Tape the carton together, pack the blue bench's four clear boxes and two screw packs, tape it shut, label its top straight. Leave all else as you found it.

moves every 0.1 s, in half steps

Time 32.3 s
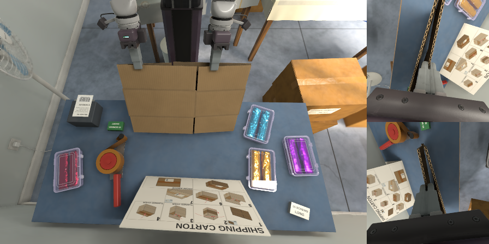C570 R457631350503590456502544590003e451516405 L523633349495589455511456411003e531518403

R510460514537498496500 L493460514540502501500e507470509
R512466515537500498500 L494468517538498501500
R511474512532498499500 L492478518530488504500
R509484510524498498500 L489486519525478507500
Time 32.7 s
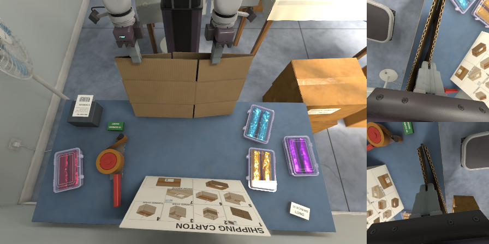C570 R457624352504598483502517598003e450513406 L523626353496598482516483403003e532513404

R507492509520498496500 L488492523521470507500
R507494509520498498500 L486494523519464507500
R509494510518498498500 L485496524518462508500
R509496512518498498500 L486498523516460508500
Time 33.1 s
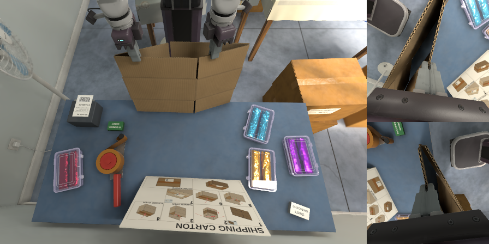C570 R457623353505600495502505600003e450514404 L522624358497600494539496408004e532513404

Re506502477 L483500524511454506500
Re504496482 L480498521504448506500
R506498506 L478496522500442506500
Re502496488 L476496521498442506500
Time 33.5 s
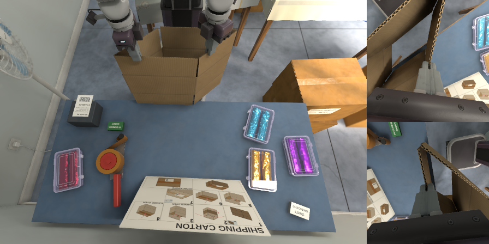C570 R458623353504600498502502600003e450514402 L519625362498600496571499430003e530512405

L473496518499442504500
L474496514499442504500
L473498510498442506500
L472498507498444506500
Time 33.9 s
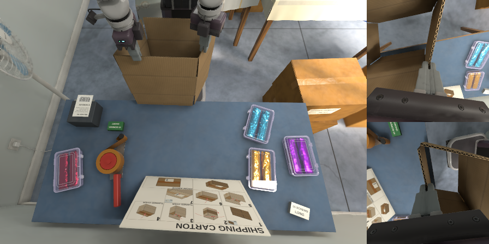C570 R458623353504600498502502600003e450514402 L514625365499600495594499465003e527511407

L472496507499444504500
L470496507499442504500
L470498502499442504500
R502498505503498499500 L471498498499442504500
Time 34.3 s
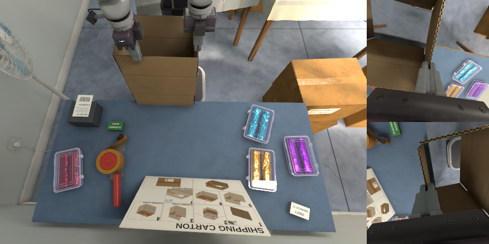C570 R458623353505600498502502600003e450514402 L509625366501600495600499501003e523511408

L472498495499442504500
L475498493499442502500
L475498491499442502500
L476498490499442502500
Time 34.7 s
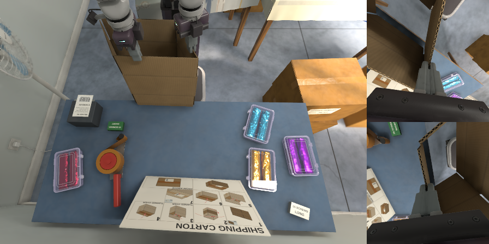C570 R458623353505600498502502600003e450514402 L503624364503600496588499547003e520513407

L477498486497442501500
L480500485497442501500
L483500481499442502500
L487500483499446502500
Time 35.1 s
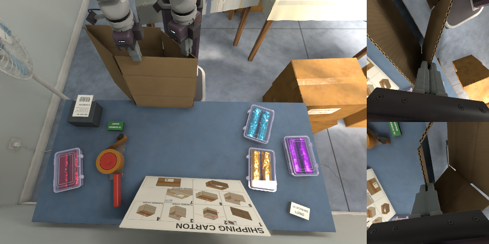C570 R458623353504600497503503600003e450514402 L499625361505600497563499578007e517515405

L490498486497462503500
R507498509 L497496490497486503500
R520496503 L515492493497516501500
R532492492 L534488493497538501500
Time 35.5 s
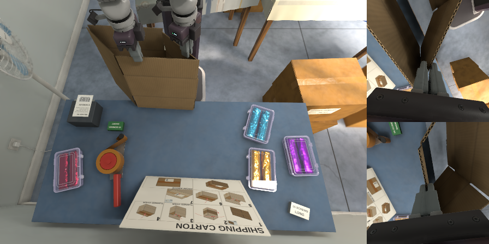C570 R460623352505600497503502600003e451514402 L500624360505600497564499577007e517516404

R537490485 L547486493497548501500
R538490483 L555488494499550502500
R536490483 L558488493498552499500
R534488482 L558488491498552499500
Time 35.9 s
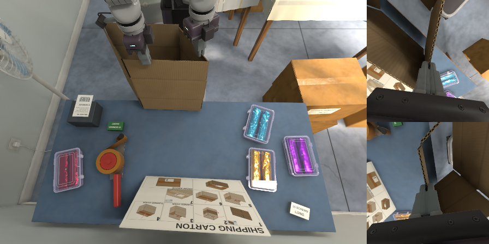C570 R467621347506600498503501600003e454516400 L512622358502600495588501547003e524513405

R533488484 L557488488499552497500
R533488484 L558488486499554497500
R534488482 L560488485498554499500
R531490483 L557488484498550499500
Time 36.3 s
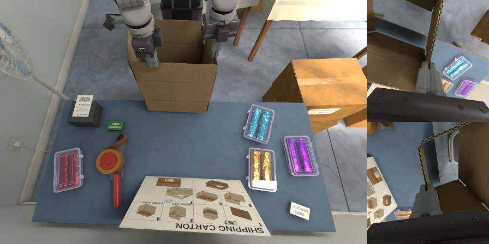C570 R473619343505600498503502600003e458518398 L522620356500600495599501513003e531512405

R522494493 L536492489499530497500
R508496501 L512496496498512499500
L500496500
hold
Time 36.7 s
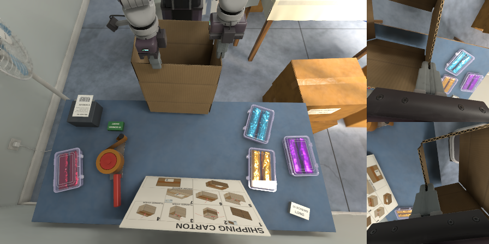C570 R476618341505600498503502600003e459519397 L527620354500600495600500500003e534512404

B501500500
B507501501
B518502501
L501500496500500500500 B531503502
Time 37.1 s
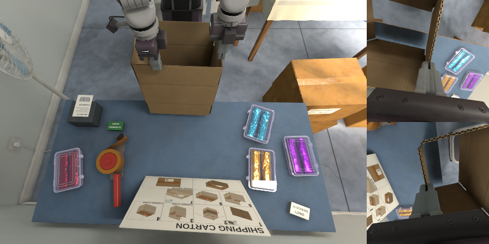C570 R476618339505600497503502600003e460519394 L527619352500600494600500500003e534512401

B542504503
B550506504
B553506504
B552506504
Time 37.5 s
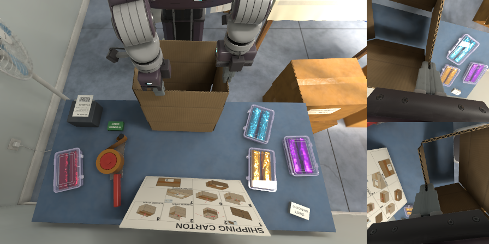C570 R480619314505600499502501600003e462519373 L531620327500600495600500501003e536512381

B546505503
B538504502
B527503502
B514502501
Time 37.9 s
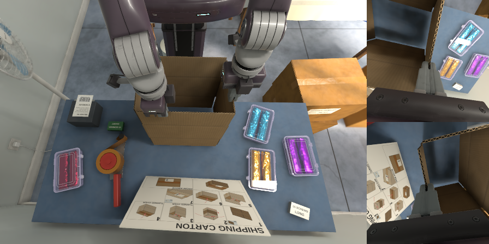C570 R483618299505600498501502600003e464519357 L533620313500600495600500502003e539511365

hold
hold
L497496503
hold
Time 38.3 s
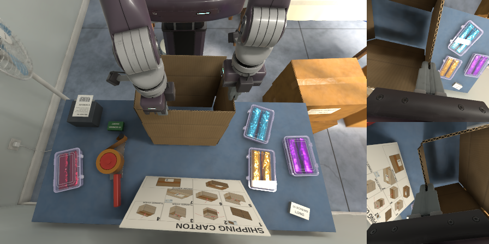C570 R482618301505600498501502600003e465519356 L533619314500600494600500502003e539511364

hold
hold
hold
hold
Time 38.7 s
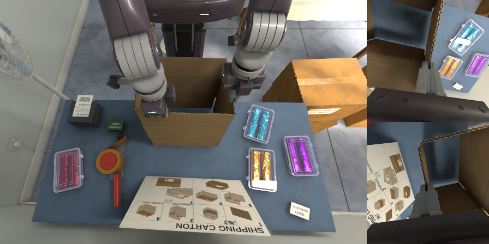C570 R482618299505600498501502600003e465519355 L533620313500600495600500502003e539512364

R500498506498500499500 L500498506500500500500
R499508504 L499508504
R500516500 L499518502
R500522500 L500522500
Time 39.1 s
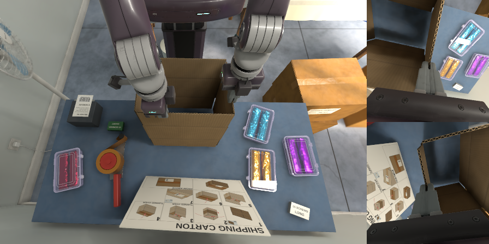C570 R482621299505600497501503600003e465520355 L533622313500600495600500502003e539513363

R502522501 L500524500
R501520503 L501522503
R501520503500498500527 L501524504497500501527
R501512503 L501518504
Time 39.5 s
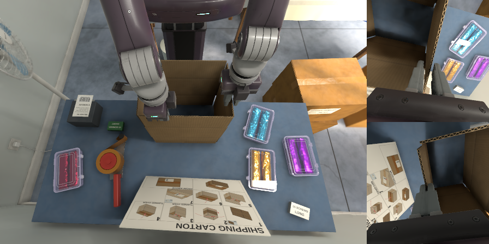C570 R483626299505600498501502600016e465523352 L533627313500600496600500502030e539516360

R499504502500500500500
R499498502
hold
hold
hold
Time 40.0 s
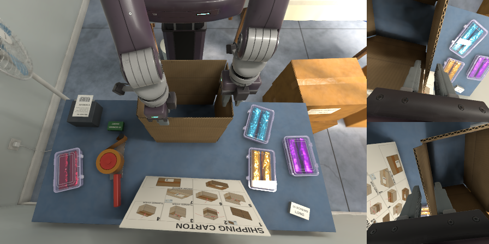C570 R483626299505600498501502600030e465523352 L534627313500600495600500502030e539516359

R499460504 L499464502
R493426508 L499434502500504500500
R466434531501500503500 L503436510501518498500
R432466555502500505500 L507456515501536496500
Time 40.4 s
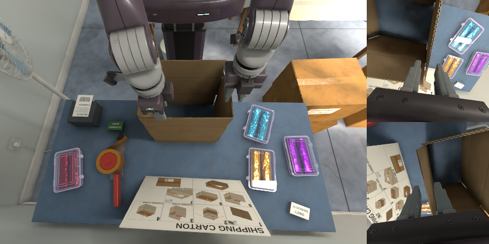C570 R480616302505600498501502600030e463516358 L534618313500600495600500496030e539511365

R409490572502500505500 L509478518503556497500
R397502583501502504500 L510492520504570495500
R398506592500502506500 L512500521504574495500
R408506593500500506500 L513500524503576497500
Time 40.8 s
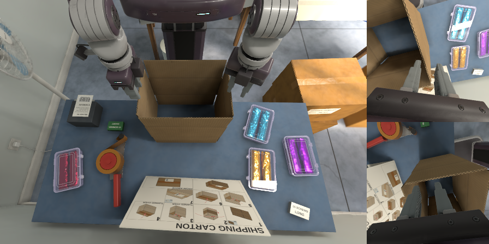C570 R462615316502600498502502600030e454508369 L536615317500600496590498457030e541509368

R444504563 L515500524503576497500
L515500524501576496500
R499500504501500503500 L514500522503576499500
L512500519503578499500
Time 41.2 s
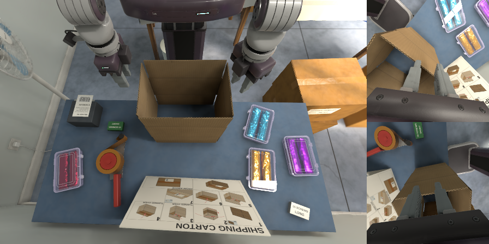C570 R453615326500600498501502600030e451505373 L539615322500600498547498412030e542507370

L511500523503576497500
L510498525503570499500
L507498517503544499500
L502498507500518500500
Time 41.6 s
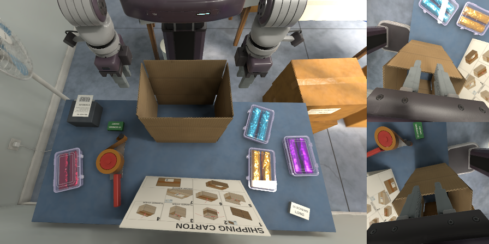C570 R453615326500600498501502600030e451505373 L541615326500600500501500400030e543506372

hold
hold
L499500502
hold
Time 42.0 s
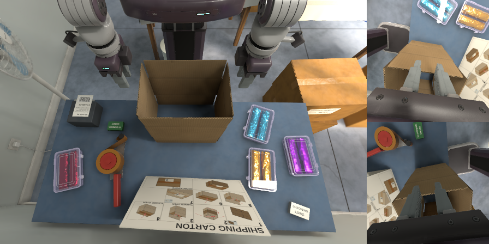C570 R453616326500600498501502600030e451505373 L541615325500600500499500400030e543506372

R501516503 L499516504
R502550501502498501500 L502548501
R513564498 L492562497501498498500
R533554497503498499500 L472554496
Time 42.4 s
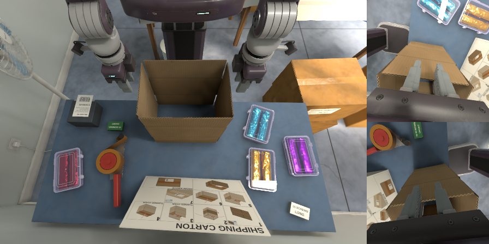C570 R453622326500600499501501600030e452510367 L541622326500600500499500400030e542511366

R551536499 L449536499500500500500
R566524504 L433522504
R572524506 L428524507
R570536505 L431536504
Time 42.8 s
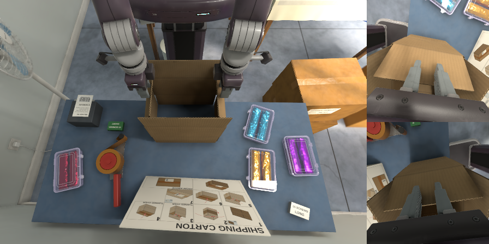C570 R465630325499600500500500600030e460514362 L530630325501600501500501400030e535515362

R561552502 L441552500
R547564497 L454566499
R530574498 L468574500
R516580501 L482578502
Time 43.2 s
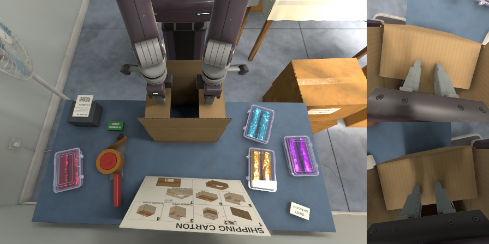C570 R477644325500600500500500600030e468524355 L518644325501600501500501400030e527525355

R497578501 L501578504
R478574501 L518574504
R460568501 L539568505
R444558502 L556556503
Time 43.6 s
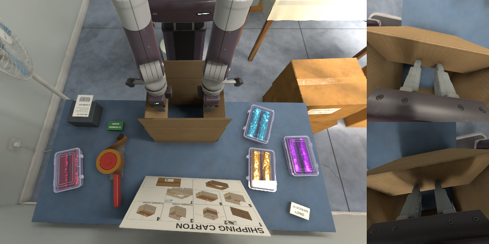C570 R474660325500600501500499600030e468536348 L521660325501600500500500400030e527537347

R449540501 L552538503
R471516503 L528516504
R505490504 L495490502
R539466505 L461466503
